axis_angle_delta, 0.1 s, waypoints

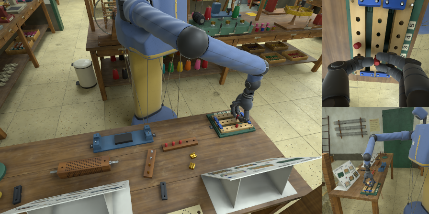R 779 78 60, 1 0 -100, -92 38 -1, 3, tips 0 -14 158, 15 11 160, -15 11 160. Base. Camera 1098 -800 880, -57 45 -68, 60 80 2

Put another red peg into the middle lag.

position: -0.1 0.0 -0.6; rotation: -0.92 -0.32 -0.23 0.4; gripper: 0.1; thumb: 0.0 0.2 -0.1; index: 0.0 -0.1 -0.1; middle: 0.0 -0.2 -0.1
base: 0.0 0.0 0.0
